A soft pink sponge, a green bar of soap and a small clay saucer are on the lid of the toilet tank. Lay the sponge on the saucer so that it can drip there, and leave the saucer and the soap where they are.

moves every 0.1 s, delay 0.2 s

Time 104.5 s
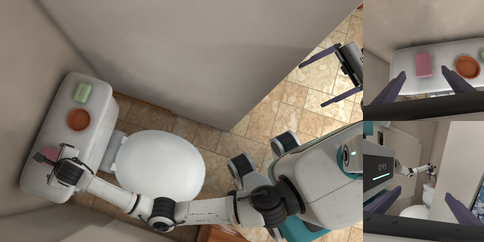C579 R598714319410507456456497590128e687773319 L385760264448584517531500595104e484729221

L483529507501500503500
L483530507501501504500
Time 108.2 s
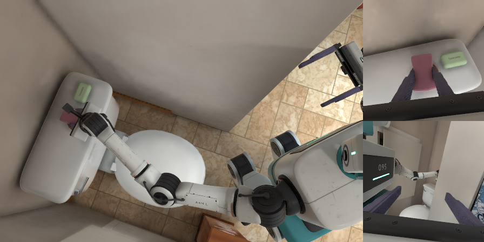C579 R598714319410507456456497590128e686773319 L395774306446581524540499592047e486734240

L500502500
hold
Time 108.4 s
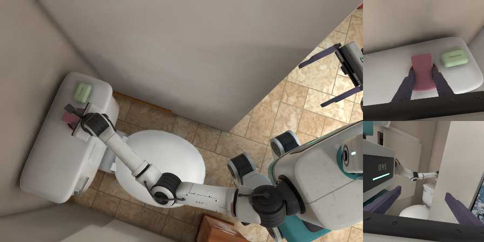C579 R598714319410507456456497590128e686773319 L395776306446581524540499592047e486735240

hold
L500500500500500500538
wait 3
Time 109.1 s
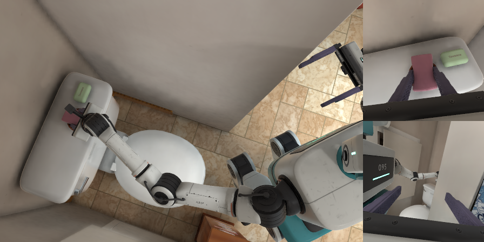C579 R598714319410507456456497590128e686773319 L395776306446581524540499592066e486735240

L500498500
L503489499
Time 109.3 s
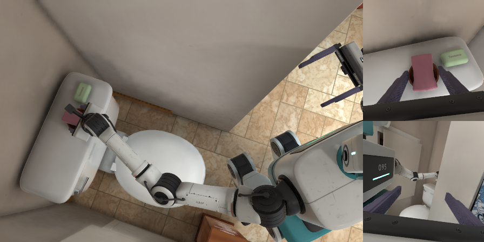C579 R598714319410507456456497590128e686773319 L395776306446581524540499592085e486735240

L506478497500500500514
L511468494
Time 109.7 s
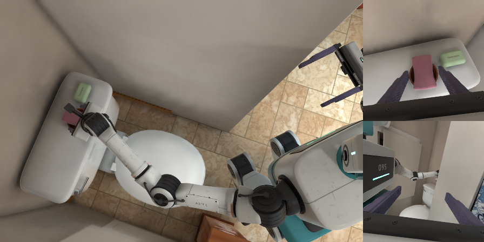C579 R598714319410507456456497590128e686773319 L396771305446581524540499592085e485734238

L520466491499501499537
L518471492
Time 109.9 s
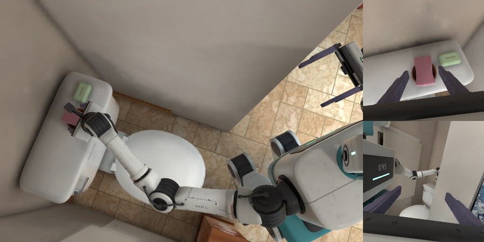C579 R598714319410507456456497590128e686773319 L400763304446580524540499592091e484732234

L515477493500500500500
L508488496
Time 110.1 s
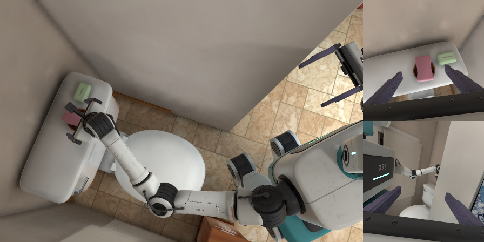C579 R598714319410507456456497590128e686773319 L404755302446581524541500591128e484730231

hold
L500500500
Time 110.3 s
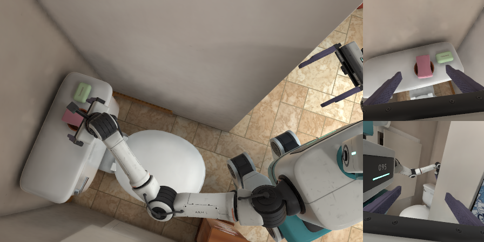C579 R598714319410507456456497590128e686773319 L407750300446580524541500591128e483729229

hold
hold
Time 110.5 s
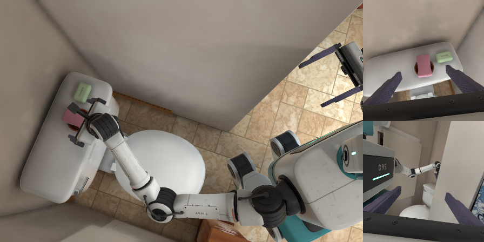C579 R598714319410507456456498590128e686773319 L408749300446580524541500591128e483729229

hold
hold
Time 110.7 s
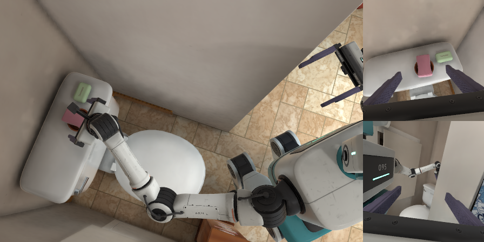C579 R598714319410507456456497590128e686773319 L408749300446581524541500591128e483729229

hold
hold
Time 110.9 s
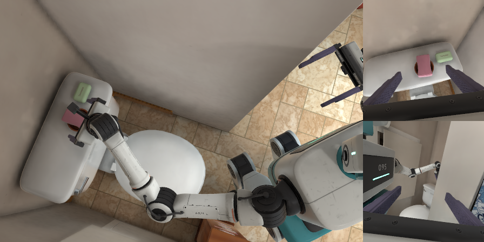C579 R598714319410507456456497590128e686773319 L408749300446581524541500591128e483729229

hold
hold
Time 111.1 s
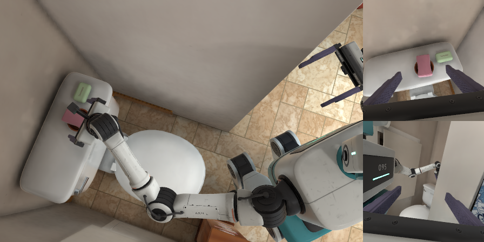C579 R598714319410507456456497590128e686773319 L408749300446581524541500591128e483729229

hold
hold
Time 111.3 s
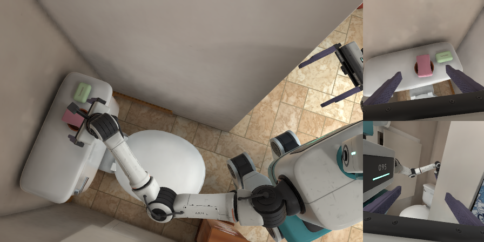C579 R598714319410507456456497590128e686773319 L408749300446581524541500591128e483729229

done
